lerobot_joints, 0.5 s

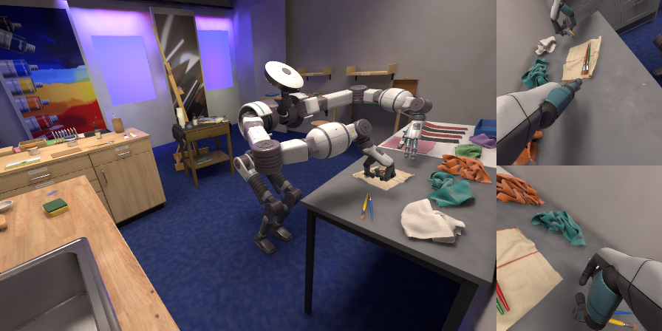R joints 122 39 -84 112 58 -81 68, 754 -37 867, -7 0 -100, 99 11 -7, 8, tips 24 38 133, 26 78 136, 9 54 93. L joints 144 68 -111 90 115 -71 -53, 730 458 864, -8 23 -97, -34 91 24, 35, tips 73 -128 92, 38 -177 119, 6 -189 126. Torso joints 279. Base. Camera 1107 -1068 1407, -72 57 -41, 65 76 -8
{"right_j1.pos": 122.2, "right_j2.pos": 38.6, "right_j3.pos": -83.8, "right_j4.pos": 111.8, "right_j5.pos": 58.4, "right_j6.pos": -81.0, "right_j7.pos": 68.1, "right_grip.pos": 7, "right_thumb_x.pos": 23.8, "right_thumb_y.pos": 37.9, "right_thumb_z.pos": 133.1, "right_index_x.pos": 26.1, "right_index_y.pos": 78.1, "right_index_z.pos": 135.7, "right_middle_x.pos": 8.6, "right_middle_y.pos": 54.2, "right_middle_z.pos": 93.1, "left_j1.pos": 144.2, "left_j2.pos": 67.9, "left_j3.pos": -111.4, "left_j4.pos": 90.0, "left_j5.pos": 114.8, "left_j6.pos": -70.6, "left_j7.pos": -53.1, "left_grip.pos": 29, "left_thumb_x.pos": 72.9, "left_thumb_y.pos": -127.9, "left_thumb_z.pos": 91.9, "left_index_x.pos": 37.8, "left_index_y.pos": -177.0, "left_index_z.pos": 119.3, "left_middle_x.pos": 6.1, "left_middle_y.pos": -189.5, "left_middle_z.pos": 125.7, "t1.pos": 279.1, "forward.pos": 0.0, "left.pos": 0.0, "turn_left.pos": 0.0}

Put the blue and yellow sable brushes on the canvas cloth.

{"right_j1.pos": 120.9, "right_j2.pos": 49.6, "right_j3.pos": -83.3, "right_j4.pos": 111.9, "right_j5.pos": 61.5, "right_j6.pos": -68.9, "right_j7.pos": 50.3, "right_grip.pos": 7, "right_thumb_x.pos": 23.9, "right_thumb_y.pos": 38.0, "right_thumb_z.pos": 133.1, "right_index_x.pos": 26.3, "right_index_y.pos": 77.3, "right_index_z.pos": 135.4, "right_middle_x.pos": 8.6, "right_middle_y.pos": 54.2, "right_middle_z.pos": 93.2, "left_j1.pos": 144.4, "left_j2.pos": 67.9, "left_j3.pos": -111.4, "left_j4.pos": 90.0, "left_j5.pos": 114.8, "left_j6.pos": -70.8, "left_j7.pos": -53.0, "left_grip.pos": 29, "left_thumb_x.pos": 72.6, "left_thumb_y.pos": -128.0, "left_thumb_z.pos": 91.9, "left_index_x.pos": 37.7, "left_index_y.pos": -176.7, "left_index_z.pos": 120.3, "left_middle_x.pos": 6.1, "left_middle_y.pos": -189.3, "left_middle_z.pos": 125.9, "t1.pos": 277.6, "forward.pos": 0.0, "left.pos": 0.0, "turn_left.pos": 0.0}
